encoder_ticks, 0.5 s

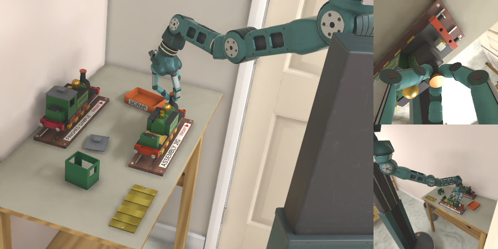R joints -31 52 35 20 -73 124, 553 289 137, -3 -27 -96, -10 -96 27, 12, tips 0 -14 152, 12 7 152, -13 8 153. Torso joints 833. Base. Camera -1016 560 1013, 83 -18 -52, -13 -98 12
1696,2644,2444,2277,1214,3454,12,0,-14,152,12,7,152,-13,8,153,833,0,0,2048

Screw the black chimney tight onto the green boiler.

1695,2632,2495,2273,1178,3469,19,0,-17,152,15,9,152,-17,10,153,833,0,0,2048
